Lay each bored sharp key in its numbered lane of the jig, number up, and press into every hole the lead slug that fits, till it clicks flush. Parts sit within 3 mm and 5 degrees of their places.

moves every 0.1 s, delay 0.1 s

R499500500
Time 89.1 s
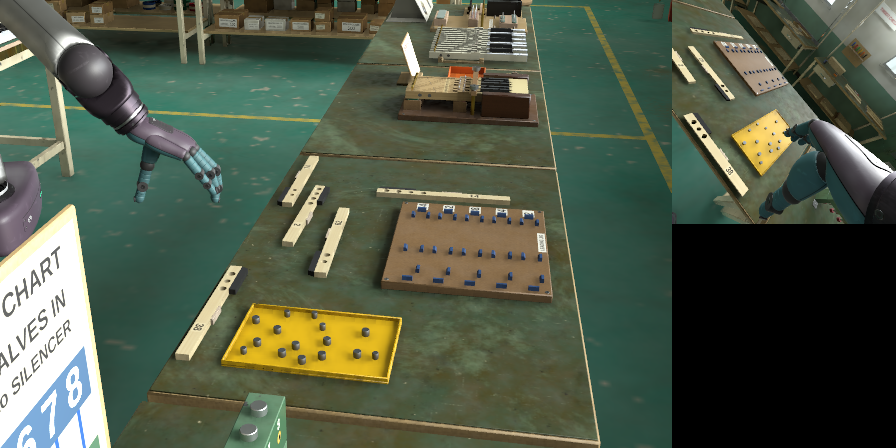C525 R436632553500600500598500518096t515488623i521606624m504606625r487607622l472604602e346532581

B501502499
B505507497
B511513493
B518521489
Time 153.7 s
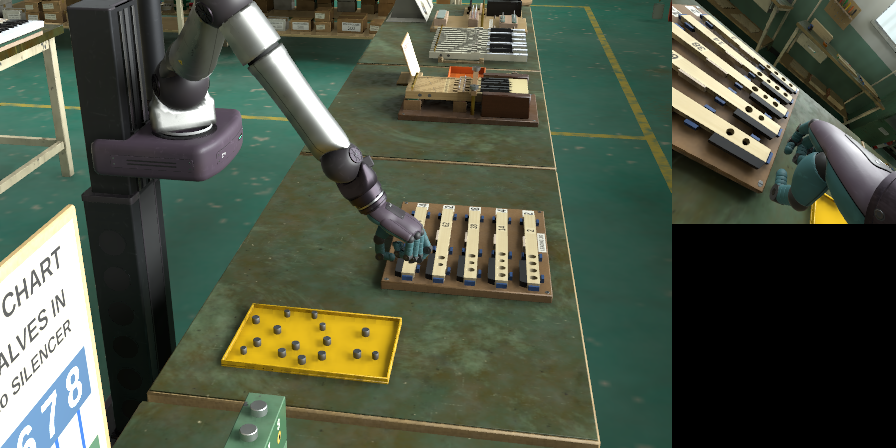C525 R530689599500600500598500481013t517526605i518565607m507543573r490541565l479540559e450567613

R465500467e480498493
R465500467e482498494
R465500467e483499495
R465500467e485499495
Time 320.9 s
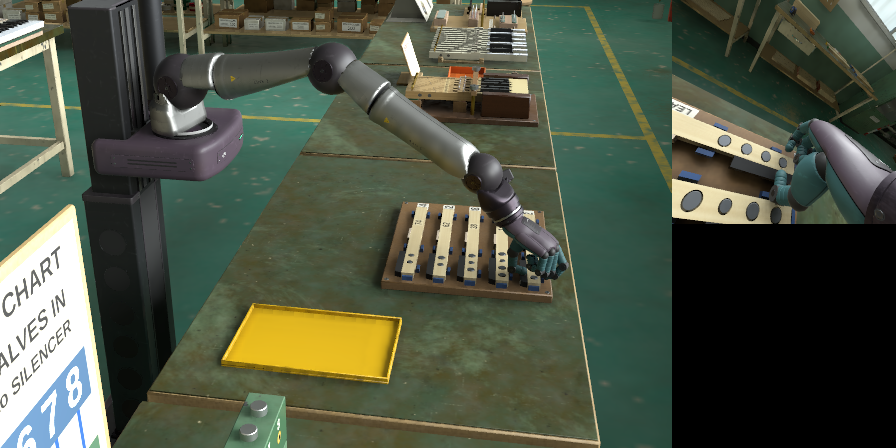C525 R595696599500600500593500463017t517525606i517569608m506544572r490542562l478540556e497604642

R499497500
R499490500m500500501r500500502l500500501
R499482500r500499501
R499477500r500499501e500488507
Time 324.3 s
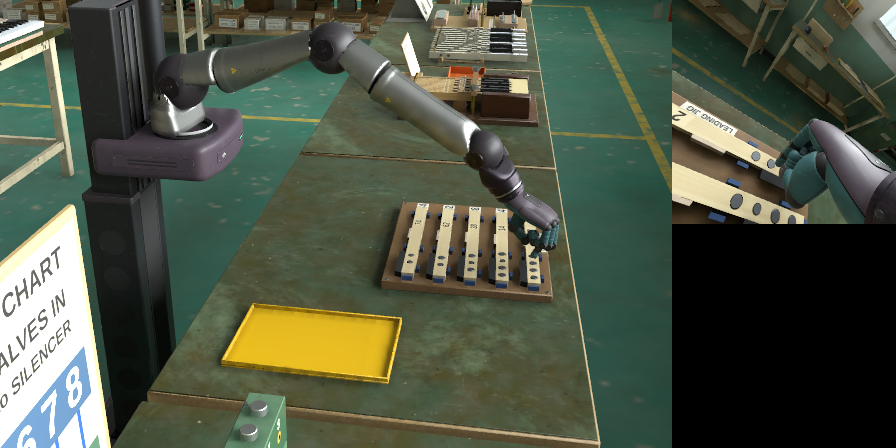C525 R597689615500600500597500477000t521544580i517548624m506543575r490540566l478539559e497595648

R499514512i500501500
R493526505
R488535504
R486534504i500502501
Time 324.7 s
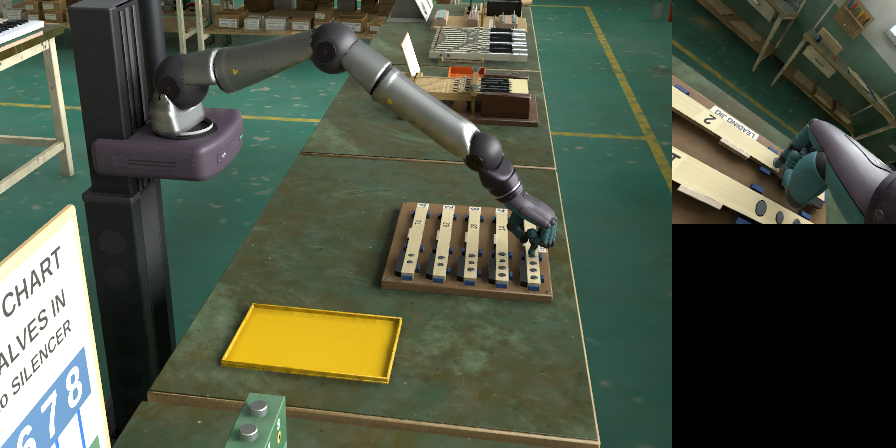C525 R598692621501600499598499482000t521544580i518545623m506543575r490540566l478539559e498596649

R488530503i499505502
R494514502i499505502
R499497497i499503501
R499492485
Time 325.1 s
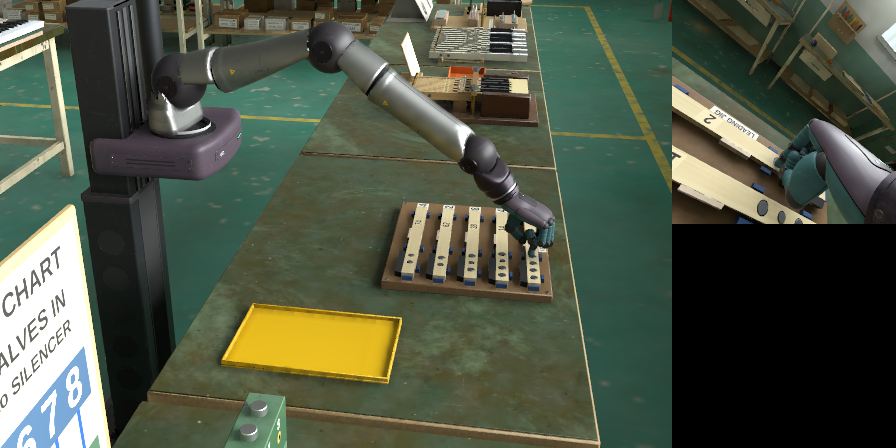C525 R597692621504600499598496482000t521544580i517547624m506543575r490540566l478539559e497596648

R497491473i500502501
R495496473
R494506485i500499500
R491523497
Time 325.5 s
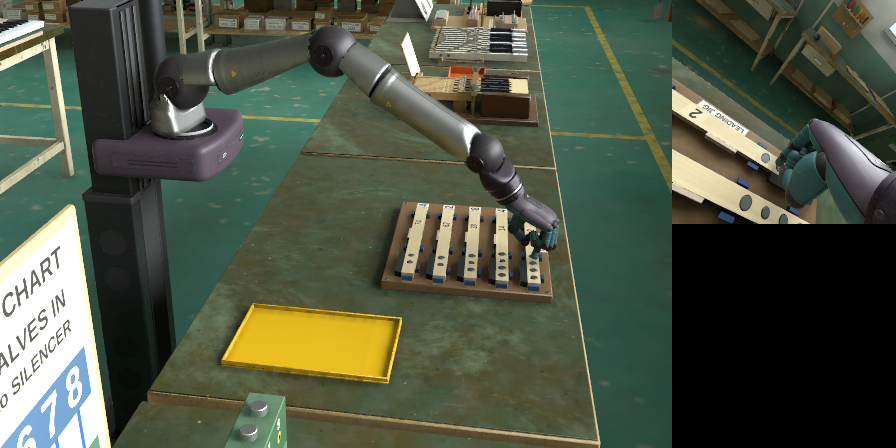C525 R597690615500600500598500482000t521544580i517549625m506543575r490540566l478539559e496597645

R489535503
R487535504
R488532504
R493515501
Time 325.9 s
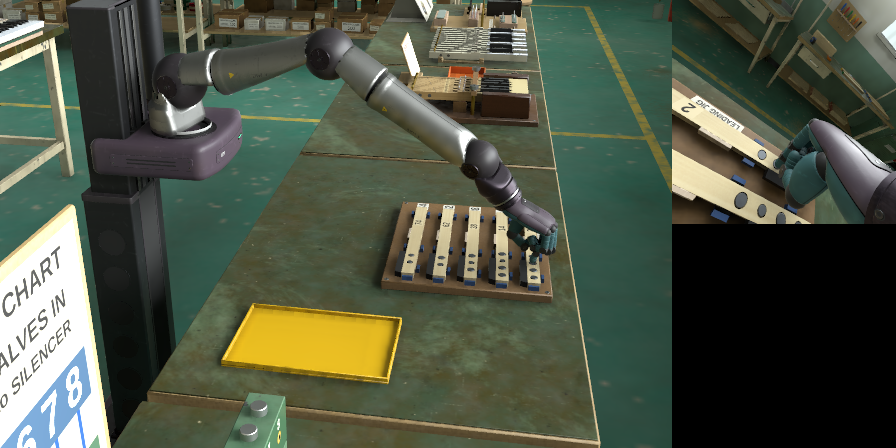C525 R597692614504600499598496482000t521544580i517547624m506543575r490540566l478539559e496598643

R499498497i500502501
R498492485
R496491473
R494496474
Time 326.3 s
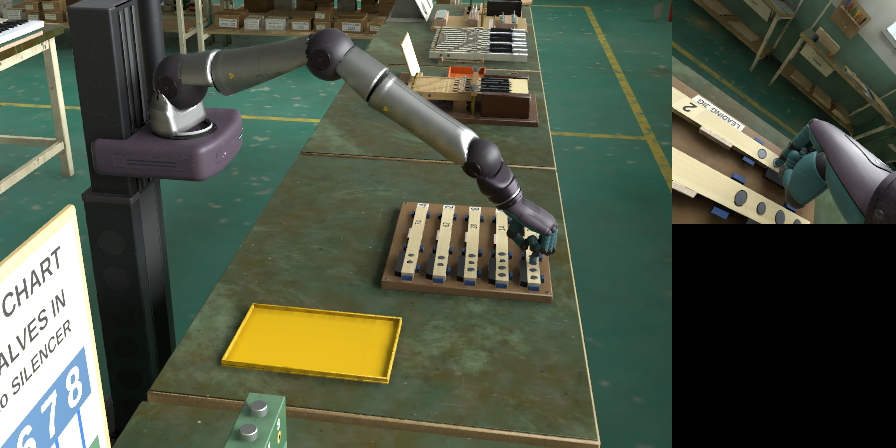C525 R597692613500600500598500482000t521544580i518547624m506543575r490540566l478539559e496598643

R494506486
R492524499i500501500
R489535504
R487535504i499502501
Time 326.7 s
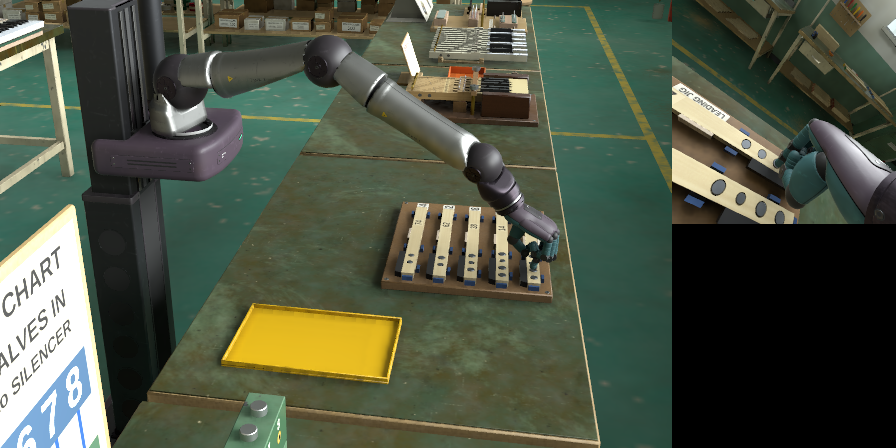C525 R596692606501600500598499482000t521544580i518546624m506543575r490540566l478539559e495600640

R488531504i499505502
R494514502i499503501
R499497497i499503501
R499492485i499503501
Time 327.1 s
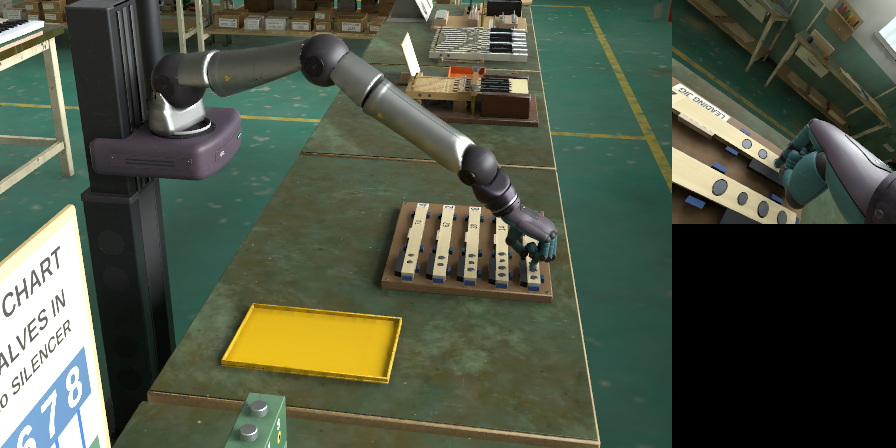C525 R595692606504600499598496482000t521544580i517547624m506543575r490540566l478539559e495600639

R496491473
R494496474i499502501
R493505486i500499500
R491524499i500498499
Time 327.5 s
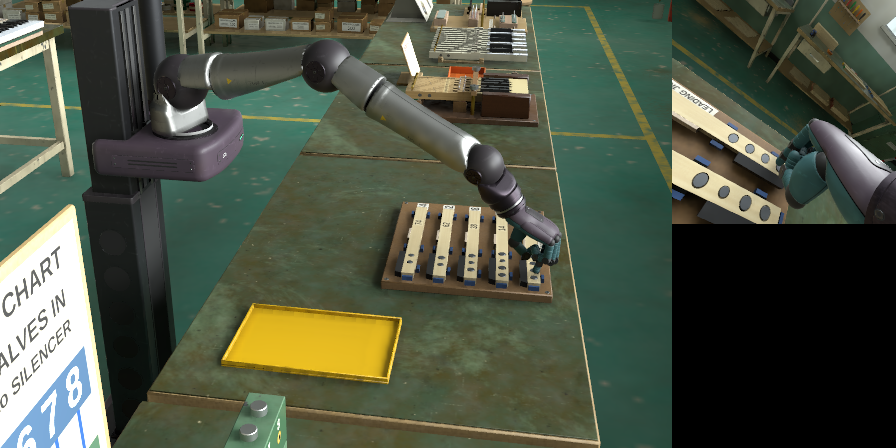C525 R594691599500600500598500482000t521544580i517550625m506543575r490540566l478539559e494602636

R489535505
R487536506
R488532506i500500501
R494515503
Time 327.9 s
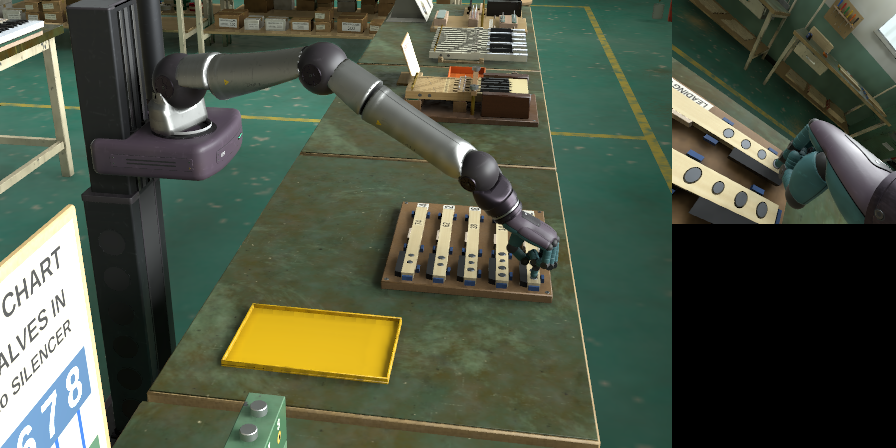C525 R594692599504600499598496482000t521544580i517547624m506543575r490540566l478539559e493602635

R500497501i500501500
R501491500i500499500
R501487500i500498499
Ri500497499
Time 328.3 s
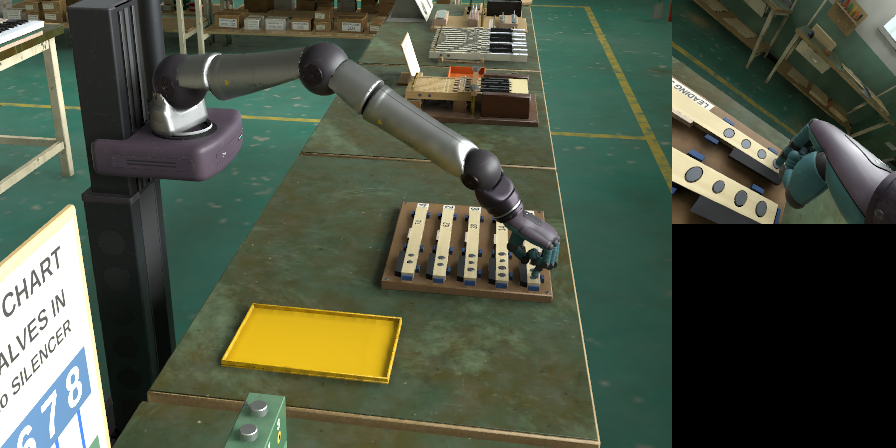C525 R594692599501600500598499482000t521544580i517549625m506543575r490540566l478539559e494603635

R498490500i500499500
Ri500498500
Ri500501500
hold
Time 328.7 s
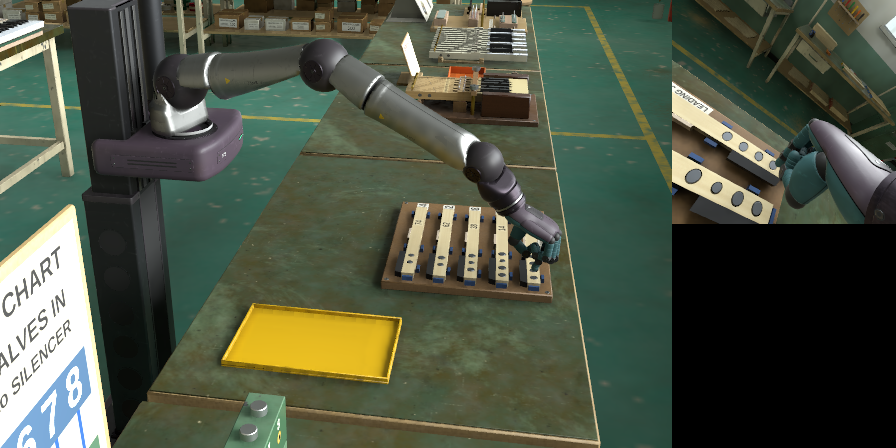C525 R594689599500600500598500482000t521544580i517547624m506543575r490540566l478539559e493601636

hold
R493499514
R487500530
R479499549
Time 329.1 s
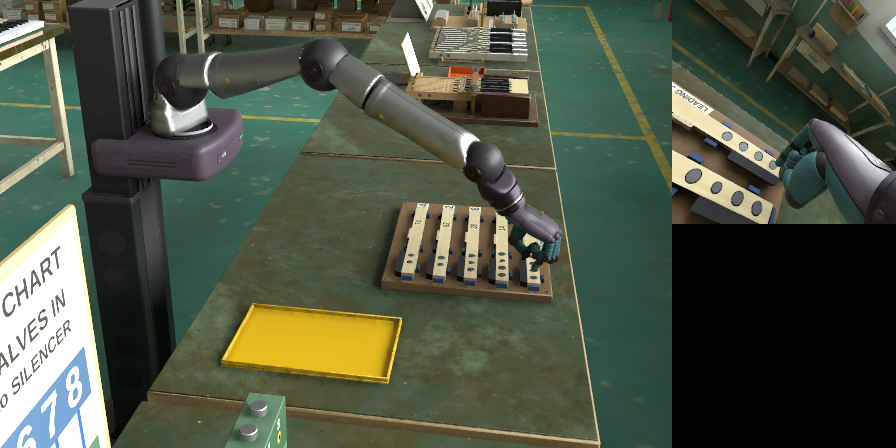C525 R594689599500600500598500482000t521544580i517548624m506543575r490540566l478539559e493600636

R474500558
R475501555
R479504546
R486508529
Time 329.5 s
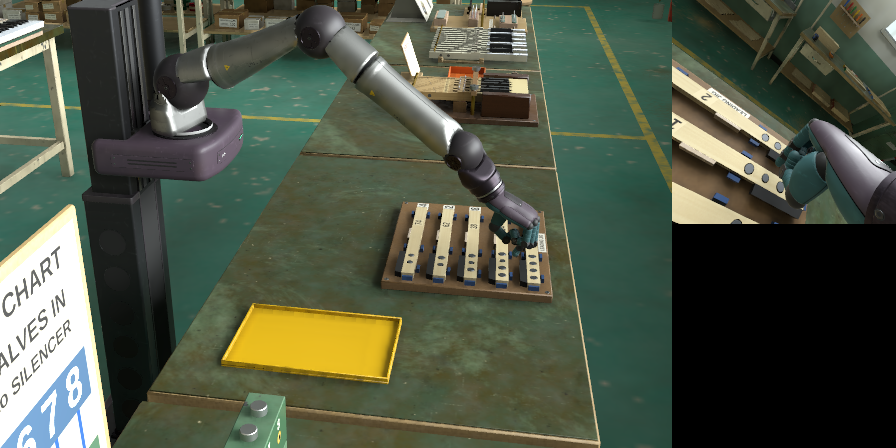C525 R586689616500600500598500482000t521544580i517548624m506543575r490540566l478539559e491585643

R491514515
R491524506
R489532503
R488531503i499504502
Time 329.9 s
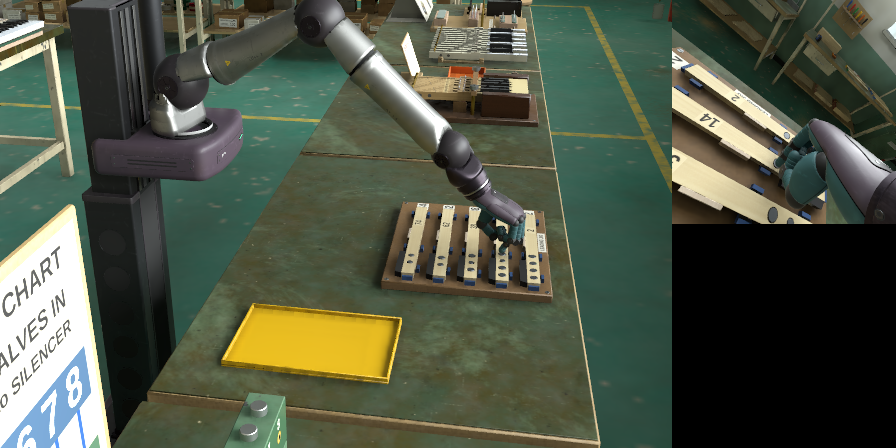C525 R583692624501600500598499482000t521544580i518547624m506543575r490540566l478539559e491582646

R489528503
R493512502i499504502
R498497498i499503501
R498492485e499498500
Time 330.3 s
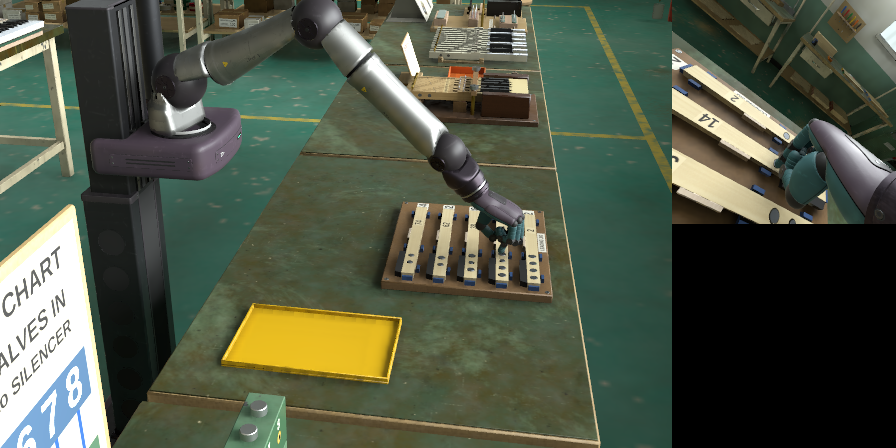C525 R583692624503600499598497482000t521544580i517546624m506543575r490540566l478539559e491583644

R497491473i500502500e496501490
R495496473i500501500e496504486
R494505485e499507488
R493518497i500497499e502511492
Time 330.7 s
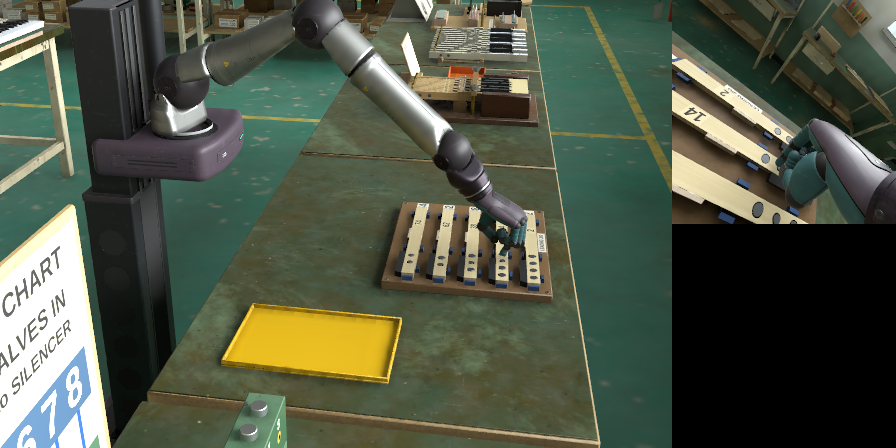C525 R582690617500600500598500482000t521544580i517548624m506543575r490540566l478539559e490583642

R493524502e503513492
R491524503i500499500e503512494
R491521503i500501501e503510496
R494509502i500500501e502503502
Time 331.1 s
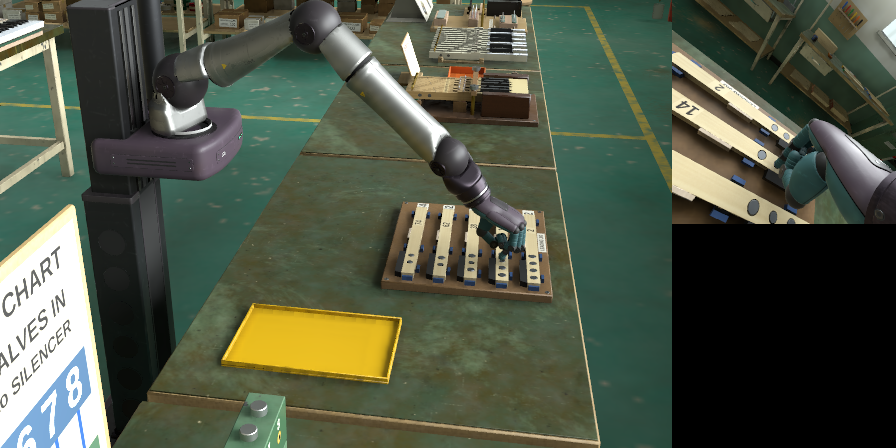C525 R582692616503600499598497482000t521544580i518545623m506543575r490540566l478539559e490584640

R498496498i499503501e500498504
R497492486i499504501e498499497
R495491474i500501500e495502488
R494496474i500502501e496505486
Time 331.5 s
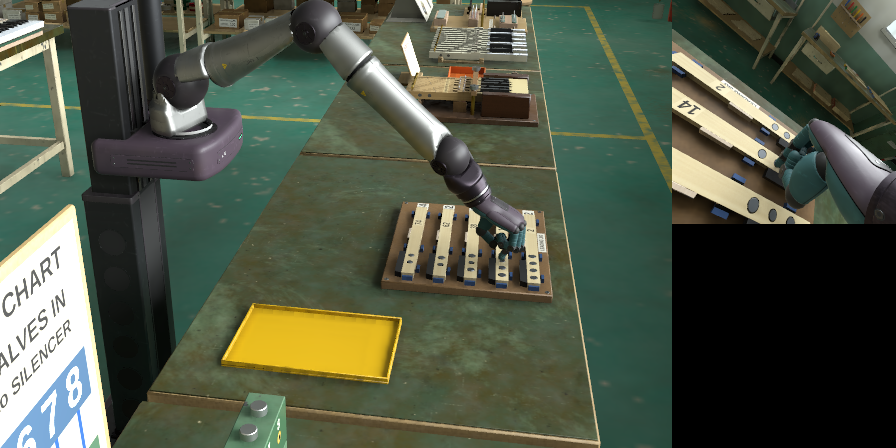C525 R582692615500600500598500482000t521544580i517547624m506543575r490540566l478539559e490584640

R494507486i500500501
R493522498
R491532504
R488532505
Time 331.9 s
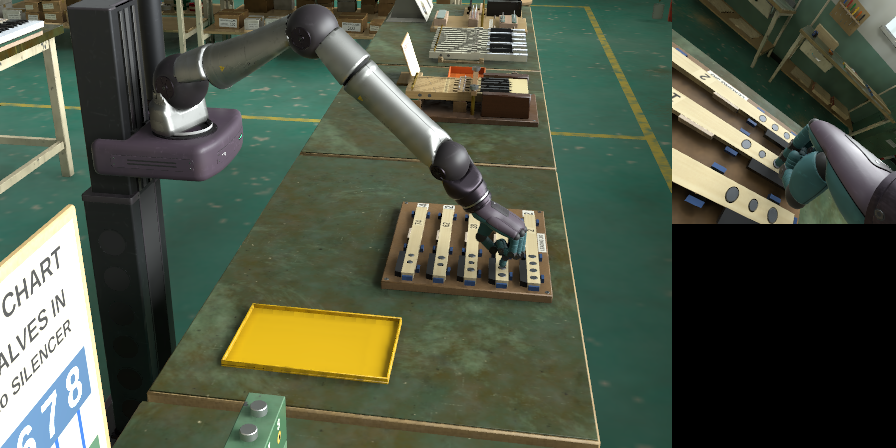C525 R581692609501600500598499482000t521544580i517547624m506543575r490540566l478539559e488585636

R489528504
R494513502
R499497498i499502501
R498492485i499503501
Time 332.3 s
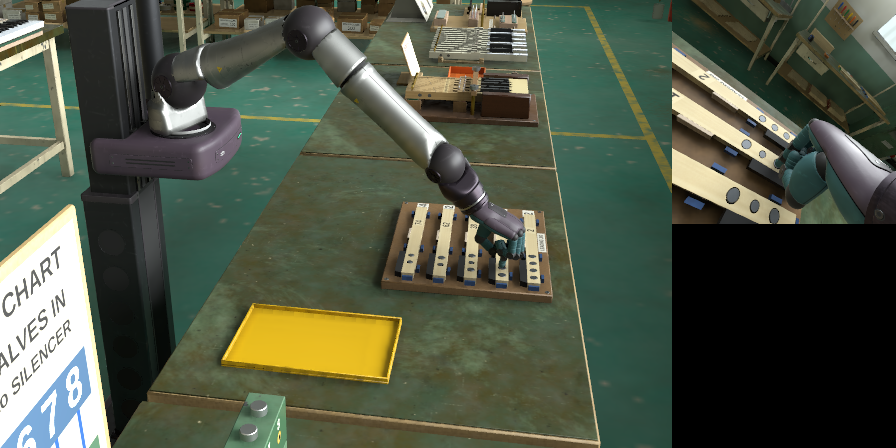C525 R581692609503600499598496482000t521544580i517547624m506543575r490540566l478539559e488586635

R495491474i500501500
R494496474
R494506486i500499500
R492522499i500498500
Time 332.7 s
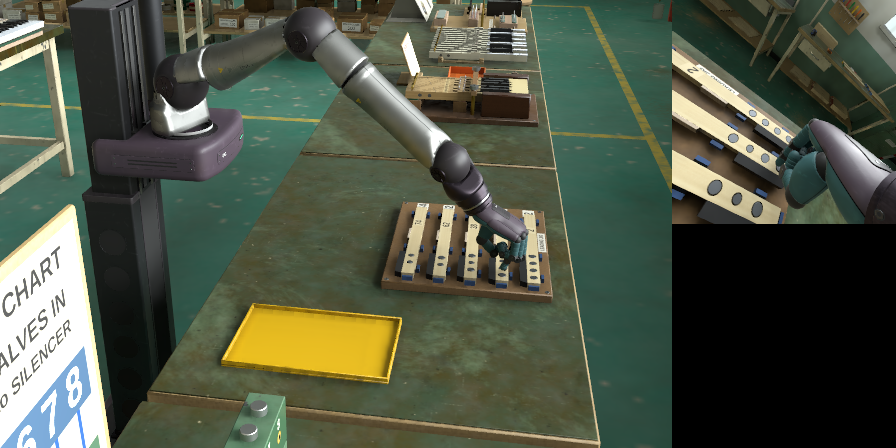C525 R580690602500600500598500482000t521544580i517548624m506543575r490540566l478539559e487586633

R490532504
R488533505i500501500
R489528505
R494513503
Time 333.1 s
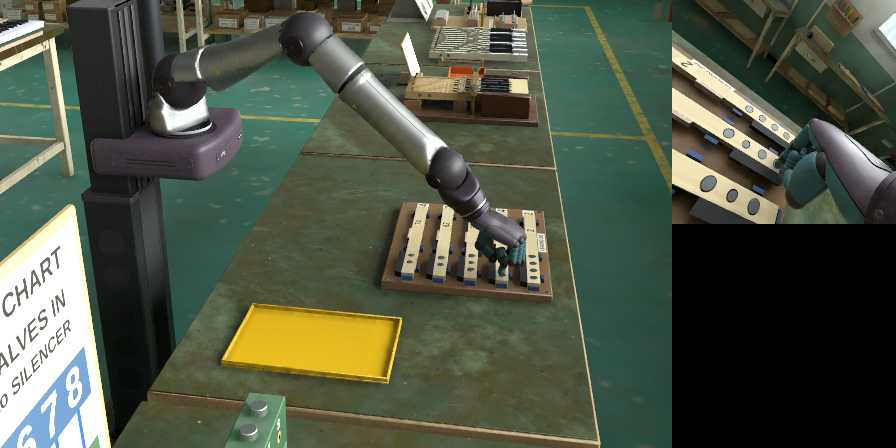C525 R579692601503600499598497482000t521544580i518545623m506543575r490540566l478539559e486588630

R499496501
R500490500i499503501
R501486500i499503501
R500486500i500503501
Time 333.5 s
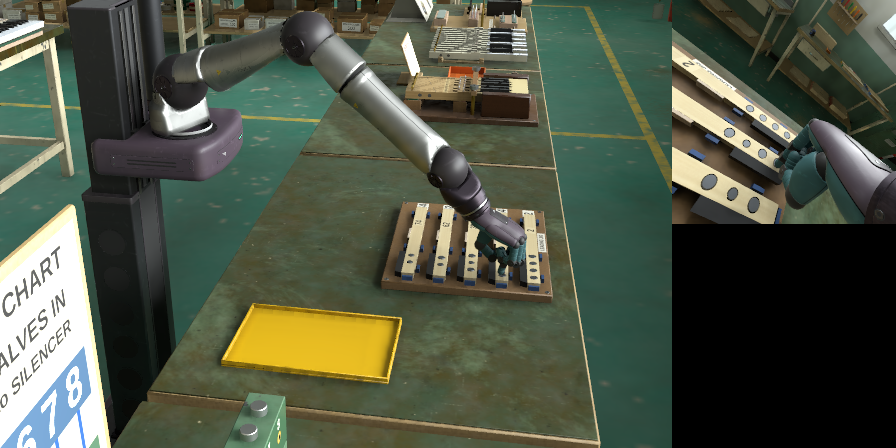C525 R579692601500600500598500482000t521544580i518546624m506543575r490540566l478539559e486587632

hold
hold
hold
R493499512
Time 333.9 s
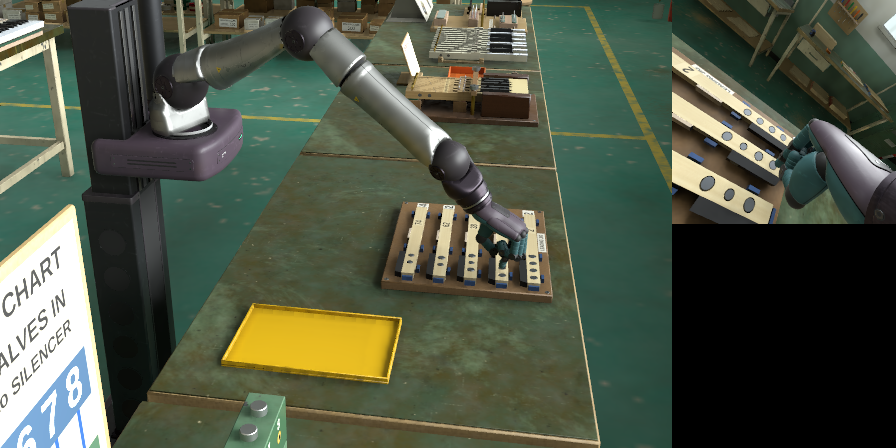C525 R579689601500600500598500482000t521544580i518546624m506543575r490540566l478539559e486585632

R486499524i499502501
R477499540
R472500547i500501500
R473502546
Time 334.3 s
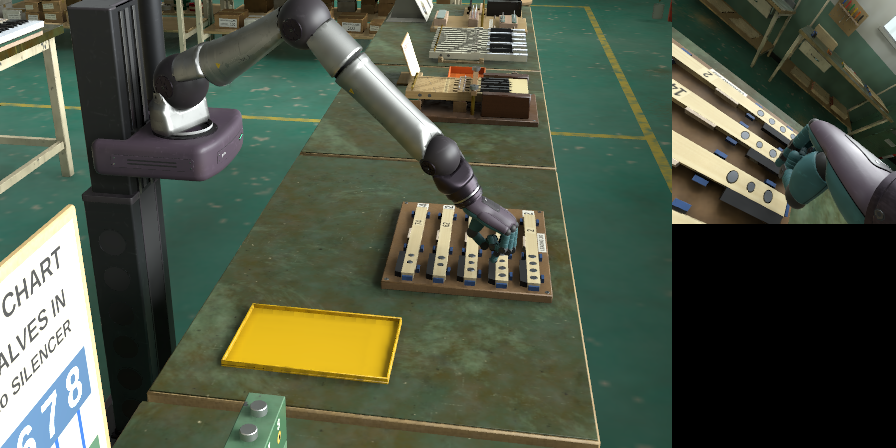C525 R575689609500600500598500482000t521544580i517548625m506543575r490540566l478539559e484580634

R478504538
R486508524i500499500
R492512512i500498500
R492522505i500499500
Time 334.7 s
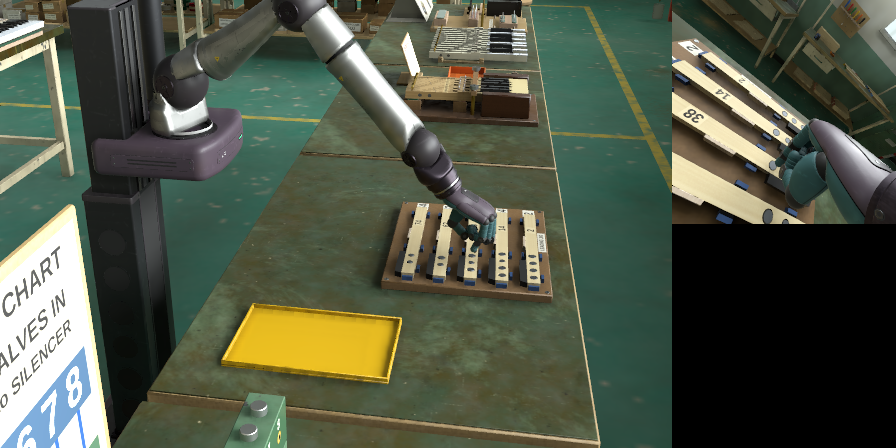C525 R568690621500600500598500482000t521544580i518548624m506543575r490540566l478539559e482573638

R491529503i500501500
R490528502
R490524503501499502500i499503501
R495510501i499502501
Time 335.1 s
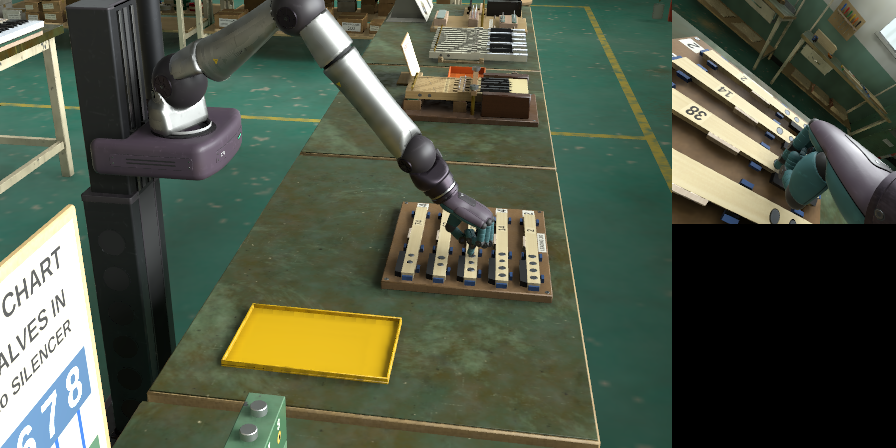C525 R568692622503600499598497482000t520543580i518544623m506543575r490540566l478539559e482575636

R498496498
R497491485i499504501
R495491474i499505501
R495495474i499504501
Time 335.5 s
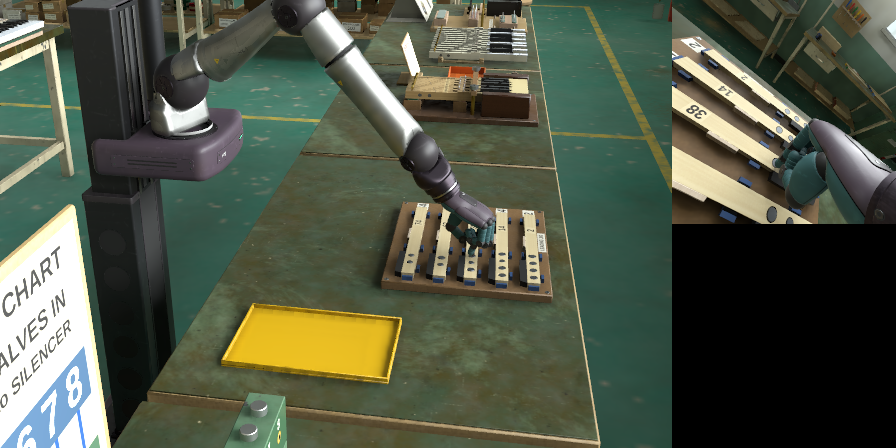C525 R567691620500600500599500483000t521544580i517546624m506543575r490540566l478539559e482575636

R495505485i500502501
R495517497
R494523502
R493521503
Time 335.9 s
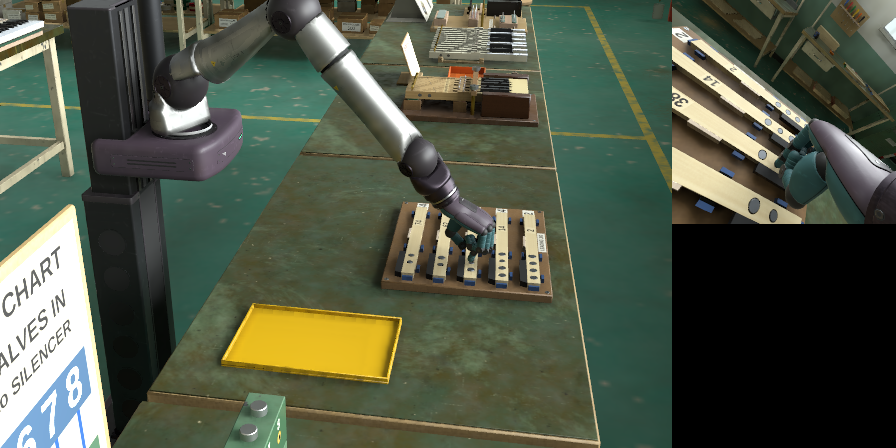C525 R567692614501600500598499483000t521544580i518545624m506543575r490540566l478539559e480576631

R493518503
R495507502i499504501
R498496498i499505502
R496492486
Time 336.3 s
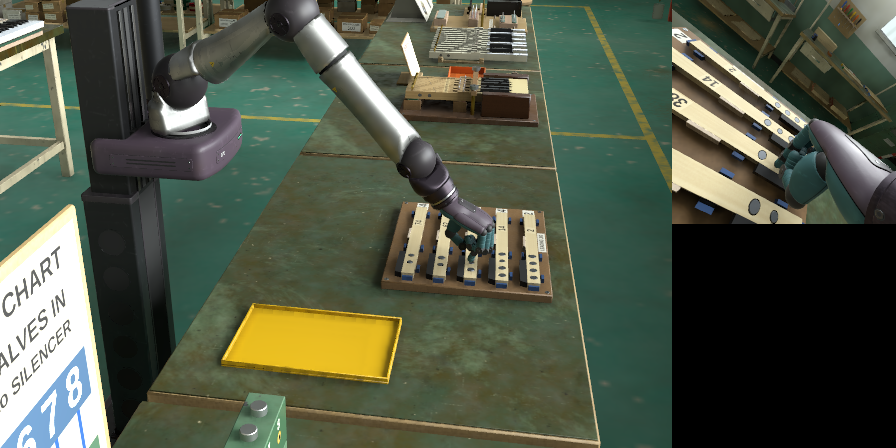C525 R566692614502600500598498483000t521544580i518546624m506543575r490540566l478539559e480576631

R494491473i499504501
R494496474i500501500
R494506486i500499500
R494521499i500498500
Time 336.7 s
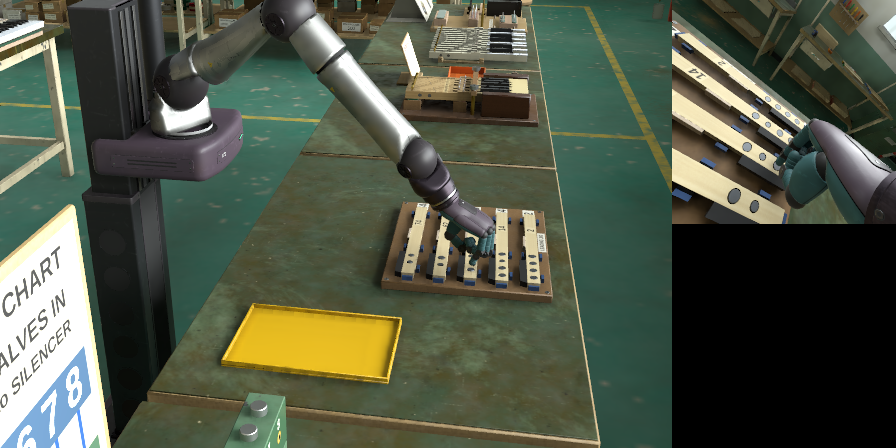C525 R565690607500600500598500483000t521544580i517550625m506543575r490540566l478539559e478576629

R492530503
R490529504
R490525504
R494511503
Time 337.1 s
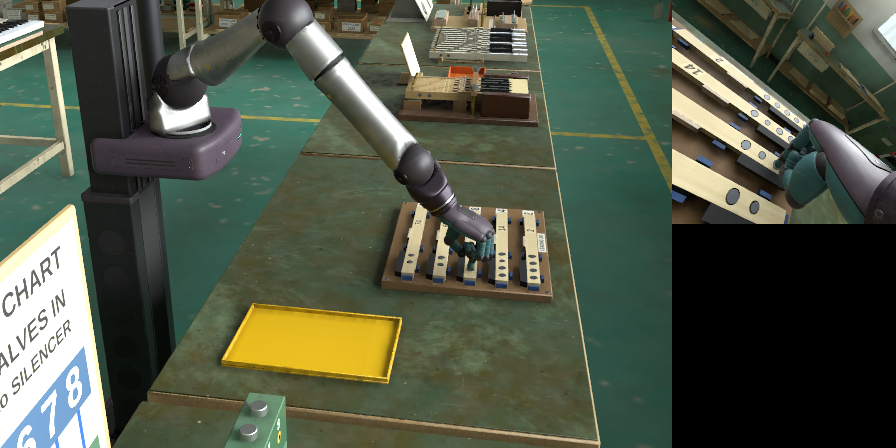C525 R565692607503600499598497482000t521544580i518545624m506543575r490540566l478539559e477578626

R498496501i500501500
R500490500i500501501
R500487500i500503501
R500486500i499503501
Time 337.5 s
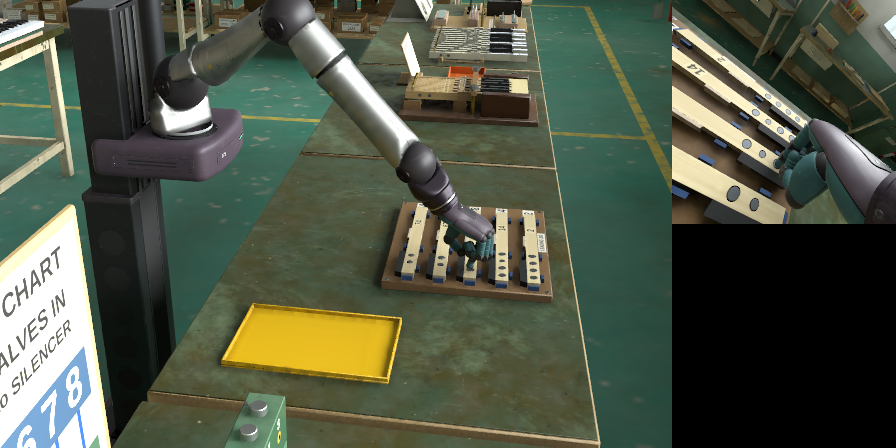C525 R565691607500600500599500483000t521544580i518546624m506543575r490540566l478539559e477577627

Ri500501500
hold
Ri500499500
hold
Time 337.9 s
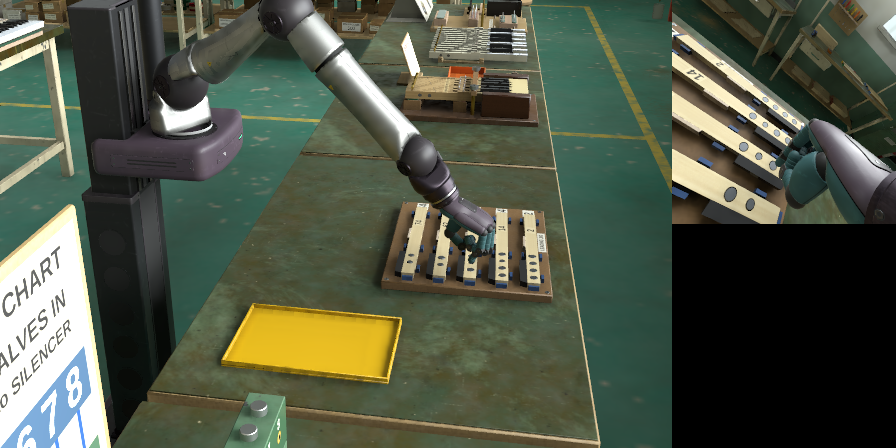C525 R565689607500600500598500483000t521544580i517548624m506543575r490540566l478539559e477575628

hold
R492500507
R485500515
R474500525
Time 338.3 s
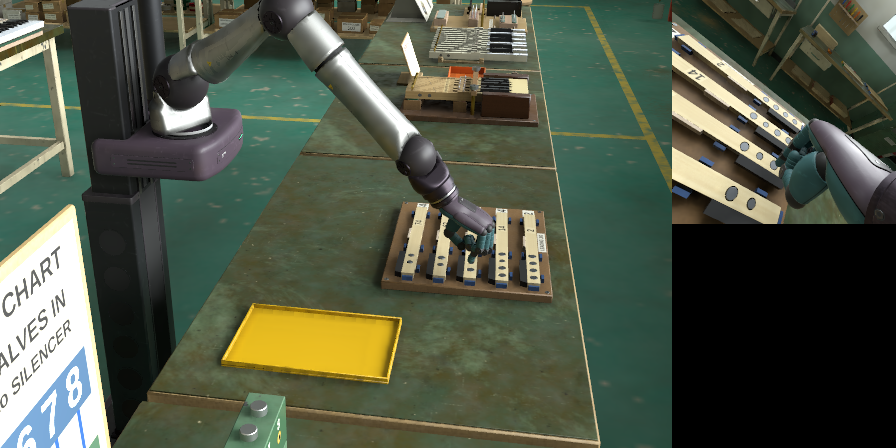C525 R564689608500600500599500483000t521544580i517548625m506543575r490540566l478539559e477575628

R468500531
R469501530
R475504524
R485507514
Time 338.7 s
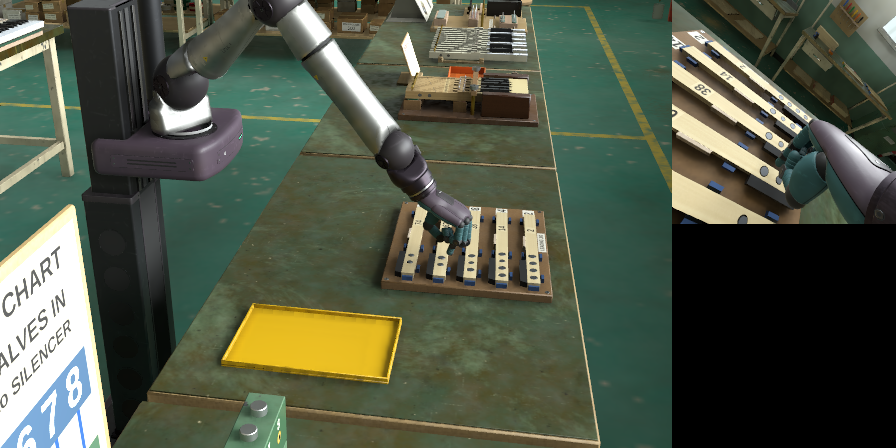C525 R555689617500600500598500483000t521544580i517548625m506543575r490540566l478539559e472569629

R492513507
R494521503
R493527503
R492525503
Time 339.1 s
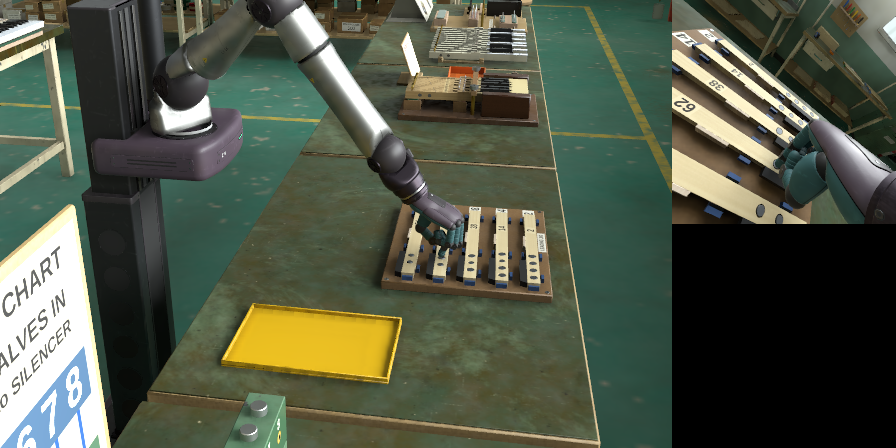C525 R552692620501600500598499482000t521544580i518546624m506543575r490540566l478539559e472569628

R491522504
R494509503i499504502
R496496499i499505502
R496492486i499505502
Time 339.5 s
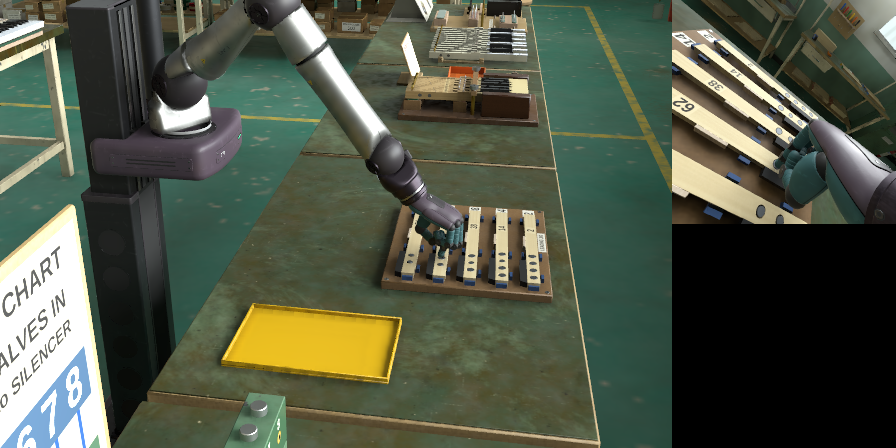C525 R552692620502600500598498482000t521544580i517546624m506543575r490540566l478539559e472570627

R496491474
R495496474i500501500
R495505485i500499500
R495516497
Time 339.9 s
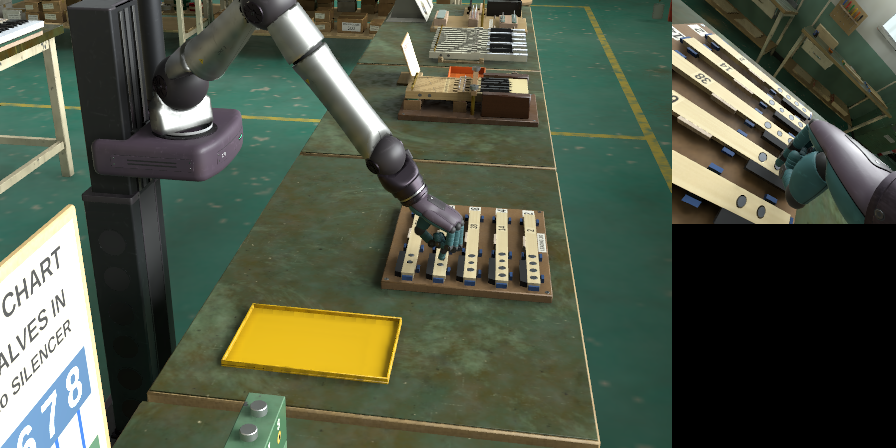C525 R551690613500600500598500483000t521544580i517547624m506543575r490540566l478539559e469569625

R495521502
R494519503
R494516504
R496506502
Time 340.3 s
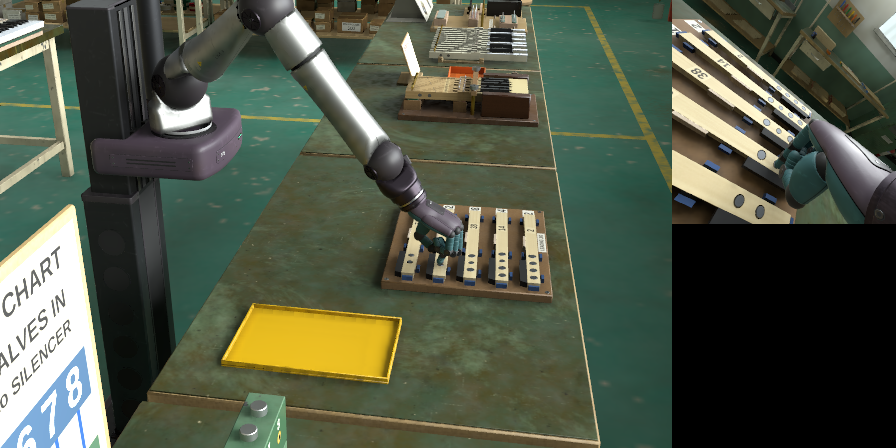C525 R551692612502600499598498482000t521544580i518545623m506543575r490540566l478539559e469572622

R497495502
R492491506i499504501
R486488511i499504501
R475489519i500501500
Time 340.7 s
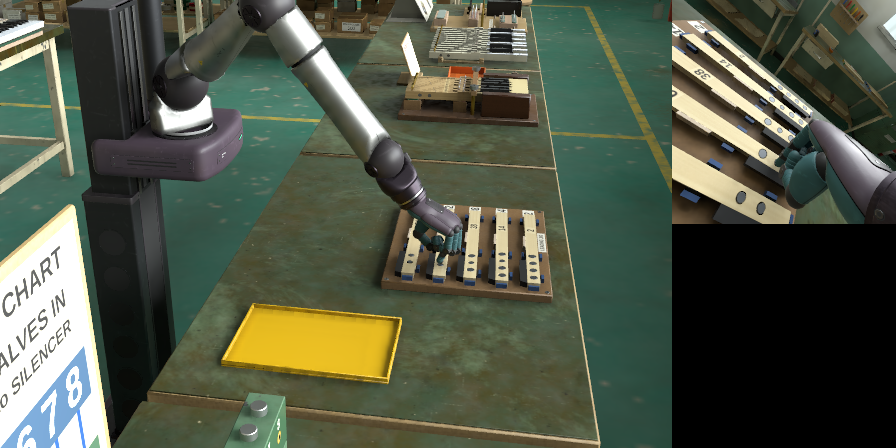C525 R550691613500600500599500483000t521544580i517548624m506543575r490540566l478539559e469570623

R467493525
R467499524i500499500e484488498
R473503520i500499500e488494496
R483507512e494501493
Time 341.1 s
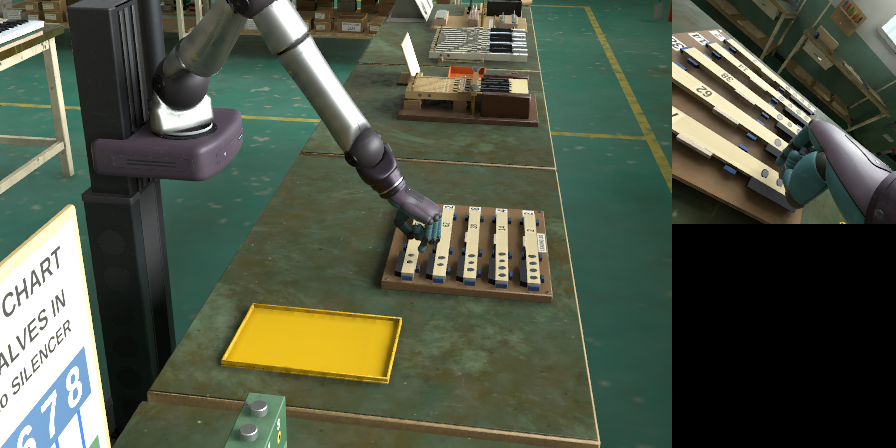C525 R540689620500600500598500483000t521544580i517549625m506543575r490540566l478539559e463565625

R491511507e500507492
R495517503
R496520502
R495517502i500501500
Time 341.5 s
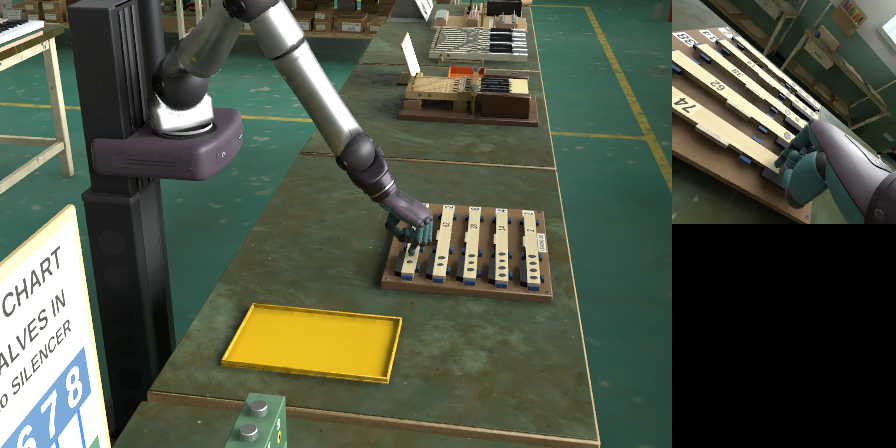C525 R537692622501600500598499483000t521544580i518546624m506543575r490540566l478539559e462566622

R494514502i500502501
R495505502i500502501
R497495501
R499490501i499504501
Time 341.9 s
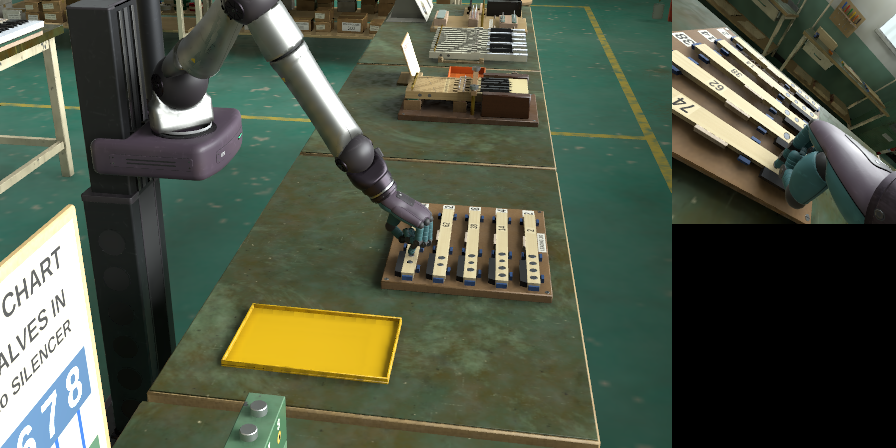C525 R537692622501600500598499482000t521544580i518546624m506543575r490540566l478539559e462567621

R500487501i499503501
R500488500i499502501
hold
Ri500499500
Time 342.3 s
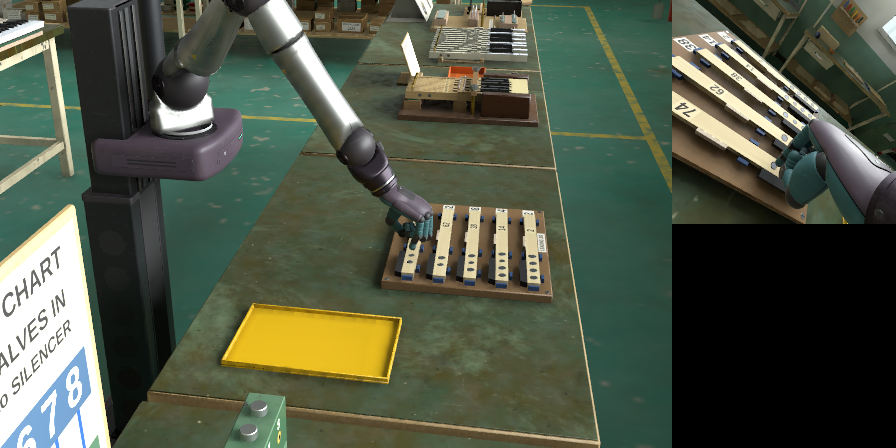C525 R537689622500600500599500483000t521544580i517548625m506543575r490540566l478539559e461563624

Ri500499500
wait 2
R496501486
R493504474
R493508473
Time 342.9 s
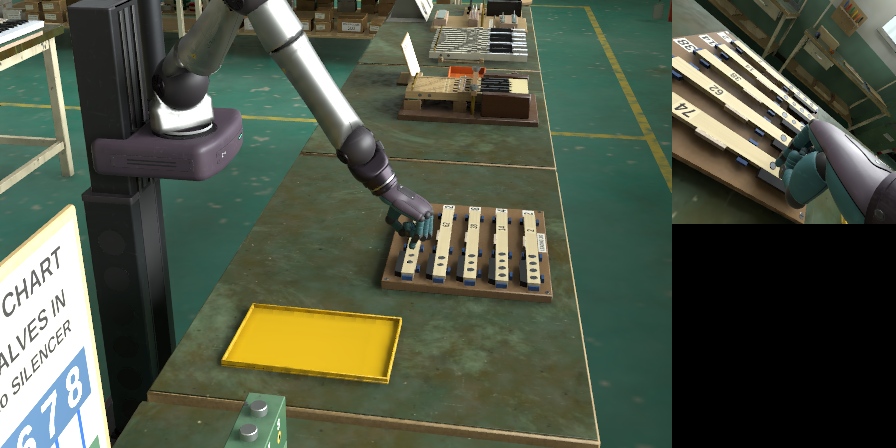C525 R537689620500600500599500483000t521544580i517547624m506543575r490540566l478539559e460564622

R495512485
R496517497
R496519502
R494517503
